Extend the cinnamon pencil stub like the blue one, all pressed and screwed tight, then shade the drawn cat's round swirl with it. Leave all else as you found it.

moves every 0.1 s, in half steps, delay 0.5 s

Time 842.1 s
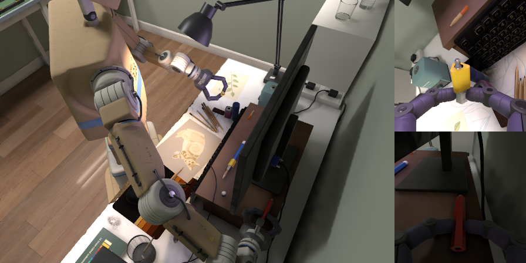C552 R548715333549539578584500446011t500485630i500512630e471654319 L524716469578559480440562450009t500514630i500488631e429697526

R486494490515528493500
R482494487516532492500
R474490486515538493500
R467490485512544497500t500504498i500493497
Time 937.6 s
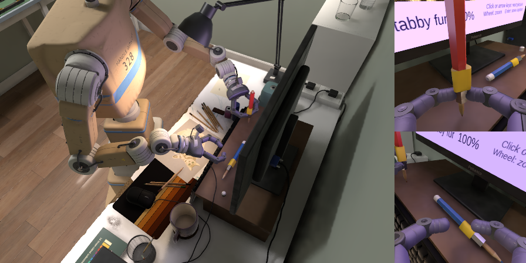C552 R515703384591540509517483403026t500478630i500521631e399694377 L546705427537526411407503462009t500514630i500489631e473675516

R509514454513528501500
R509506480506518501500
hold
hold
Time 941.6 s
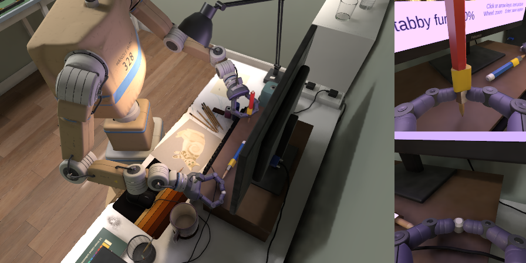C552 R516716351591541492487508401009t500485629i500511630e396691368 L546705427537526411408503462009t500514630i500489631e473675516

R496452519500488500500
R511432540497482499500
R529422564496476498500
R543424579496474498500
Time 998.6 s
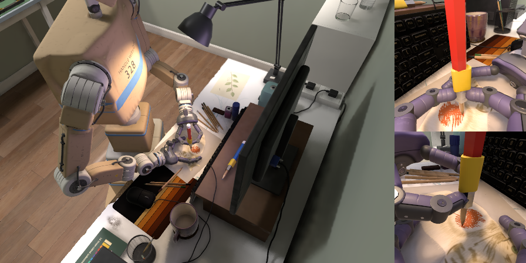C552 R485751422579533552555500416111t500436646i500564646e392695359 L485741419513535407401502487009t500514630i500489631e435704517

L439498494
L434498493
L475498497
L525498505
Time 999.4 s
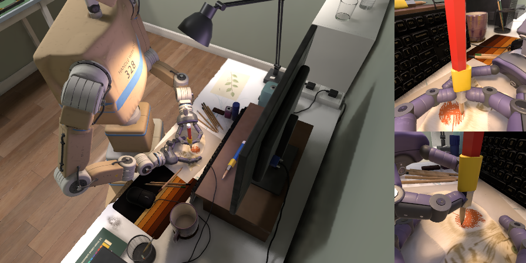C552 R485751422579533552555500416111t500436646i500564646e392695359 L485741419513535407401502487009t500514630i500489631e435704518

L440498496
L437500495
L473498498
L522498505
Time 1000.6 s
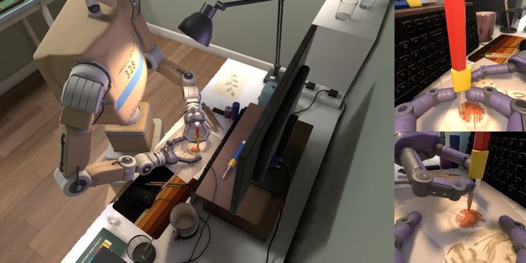C552 R485751422579533552555500416111t500436646i500564646e392695359 L495741422513535407401502487009t500514630i500489631e442702517

R498506501 L559498510
L561498511
L523498507
L473498498
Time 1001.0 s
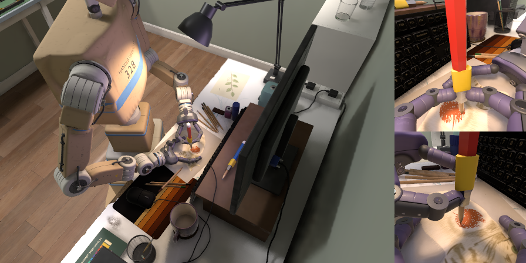C552 R485751422579533552555500416111t500436646i500564646e392695359 L485741420513535407401502487009t500514630i500489631e435704518

L439498494
L436498493
L476498499
L525498505
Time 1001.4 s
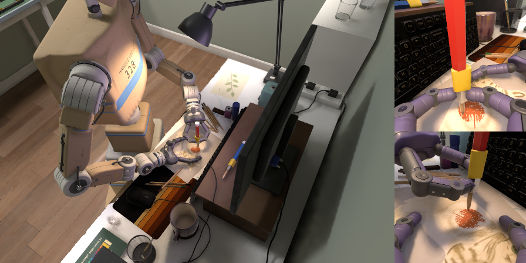C552 R485751422579533552555500416111t500436646i500564646e392695359 L495741422513535407401502487009t500514630i500489631e442702517

L556500509
R497504499 L561498511
L523498507
R497506499 L474498500
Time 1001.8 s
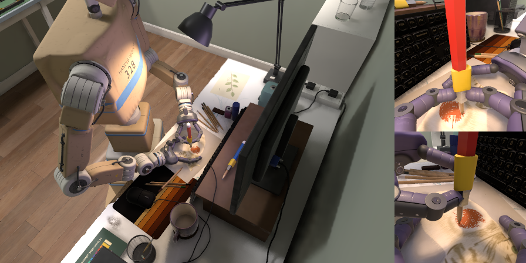C552 R485751422579533552555500416111t500437646i500564646e392695359 L485741420513535407401502487009t500514630i500489631e435704518

L442498494
L436498493
L473498498
L518500505
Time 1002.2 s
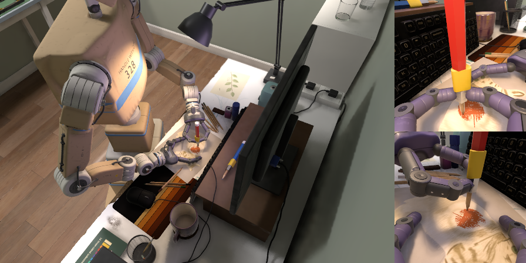C552 R485751422579533552555500417111t500437646i500564646e392695359 L495741422513535407401502487009t500514630i500489631e442702518

L549500509
L553498509
L539498506
L517498504
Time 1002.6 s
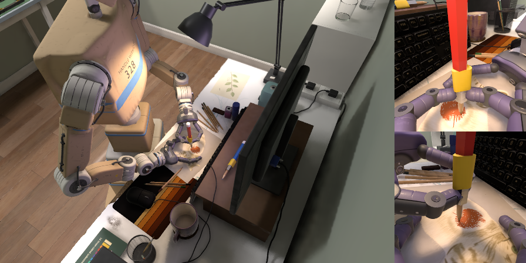C552 R485751422579533552555500416111t500436646i500564646e392695359 L485741421513535407401502487009t500514630i500489631e435704518

hold
hold
hold
L490498499
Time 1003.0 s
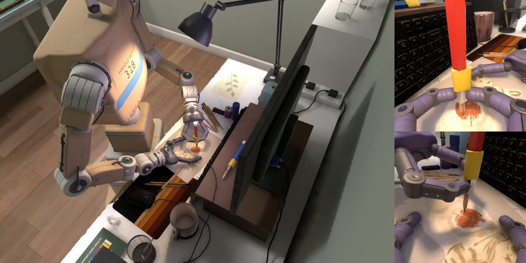C552 R485751422579533552555500416111t500436646i500564646e392695359 L494741422513535407401502487009t500514630i500489631e441703518

L469498496
L449498495
L442498494
L460498497
L504498502
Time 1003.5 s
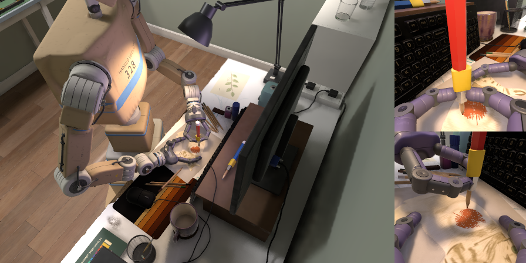C552 R485751422579533552555500416111t500436646i500564646e392695359 L495741423513535407401502487009t500514630i500489631e443702518

L542498506
L560498509
L543498508
L499498503
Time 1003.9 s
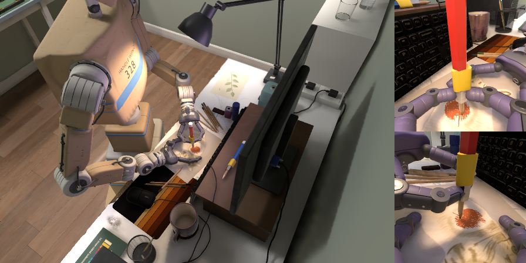C552 R485751422579533552555500416111t500436646i500564646e392695359 L487741421513535407401502487009t500514630i500489631e435704518

L457498496
R496504500 L439498494
L455498496
L499498503
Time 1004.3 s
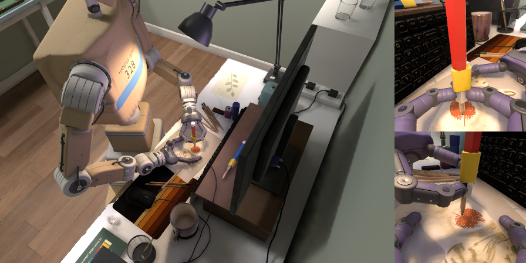C552 R485751422579533552555500416111t500436646i500564646e392695359 L492741422513535407401502487009t500514630i500489631e440703518

L539498509
R498506501 L559500510
L540500507
L497498502
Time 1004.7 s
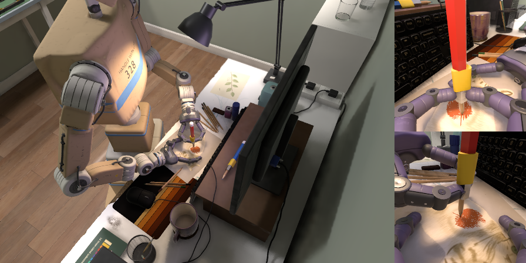C552 R485751422579533552555500416111t500436646i500563646e392695359 L487741422513535407401502487009t500514630i500489631e435704518

L460498497
L442500494
L457498496
L497498502
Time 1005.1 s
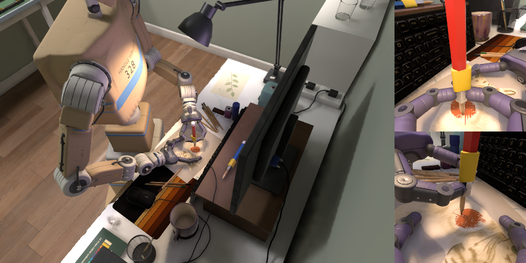C552 R485751422579533552555500416111t500437646i500564646e392695359 L492741423513535407401502487009t500514630i500489631e440703518

L536498508
L556498509
L540498507
L498498501
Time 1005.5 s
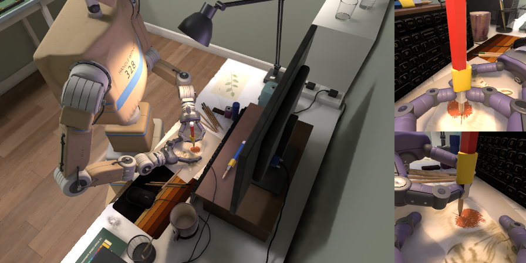C552 R485751422579533552555500416111t500437646i500564646e392695359 L488741422513535407401502487009t500514630i500489631e436704519

L460498497
L445498495
L458498498
L497498502
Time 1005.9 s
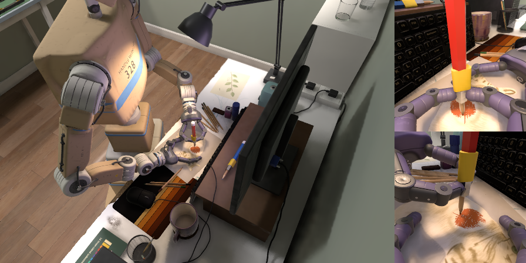C552 R485751422579533552555500416111t500437646i500564646e392695359 L492741423513535407401502487009t500514630i500489631e440703518

L535498506
L553498509
L538498507
L499498503
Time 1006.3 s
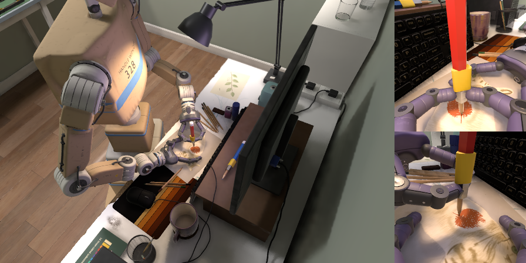C552 R485751422579533552555500416111t500437646i500564646e392695359 L488741423513535407401502487009t500514630i500489631e436704519

L463498498
L447500496
L460500497
L497500502
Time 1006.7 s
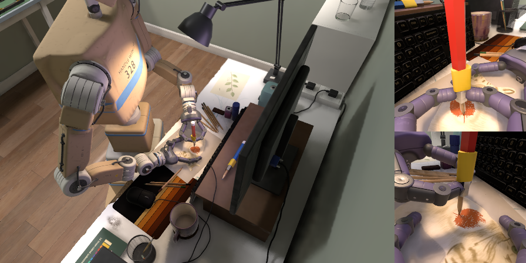C552 R485751422579533552555500416111t500437646i500564646e392695359 L492741423513535407401502487009t500514630i500489631e439703519

L530498507
L549498509
L538498507
L501498502
